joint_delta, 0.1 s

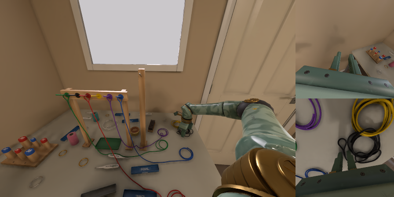R joints 110 88 -128 84 -107 75 -33, 371 -602 12, -1 0 -100, 14 -99 0, 14. L joints 134 109 -101 120 -130 62 8, 470 554 346, 89 16 -42, 17 -99 -1, 24. Torso joints 283. Base. Head -42 26. Camera 156 -62 550, 66 -61 -44, -67 -74 0

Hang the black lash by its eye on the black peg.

R497498502501499495536491 B500500500 E500500
